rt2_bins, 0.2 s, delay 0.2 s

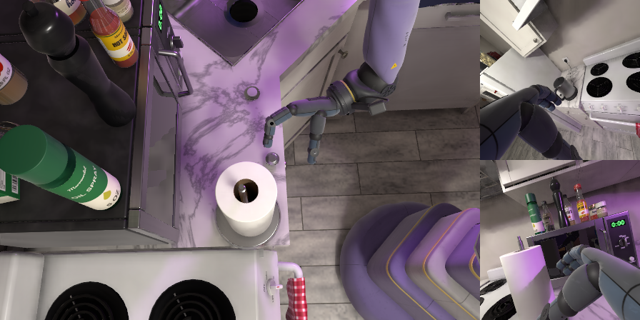R 259 -562 173, 85 24 -47, 40 -87 28, 73, tips 17 -9 105, 26 80 107, 7 80 107. L 436 -49 511, 0 0 -100, -100 0 0, 83, tips 17 11 104, 26 -92 107, 7 -92 107. Camera 458 -449 800, -18 -25 -95, -69 72 -5

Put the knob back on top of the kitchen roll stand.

0 128 125 121 113 146 144 73 128 129 129 128 125 128 128 127 128 128 128 128 128 128 128 0 128 128 128 128 128 128 128 128 128
